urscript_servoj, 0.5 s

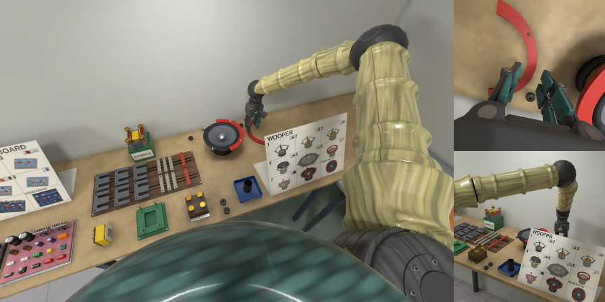R joints 103 42 37 81 -69 -49 26, 816 -416 80, 0 0 -100, -2 100 0, 39. Torso joints 786. Base. Head -19 52. Camera 122 -26 847, 58 -20 -79, -33 -94 0
servoj([1.8016, 0.7264, 0.6394, 1.4173, -1.2010, -0.8588, 0.4475])
rq_move(165)
set_torso([0.786])
set_base([0.000, 0.000, 0.0000])
set_head([-0.3342, 0.9076])

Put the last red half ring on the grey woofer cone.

servoj([1.7894, 0.7199, 0.6349, 1.4124, -1.2038, -0.8408, 0.4509])
set_base([0.000, 0.000, -0.0002])
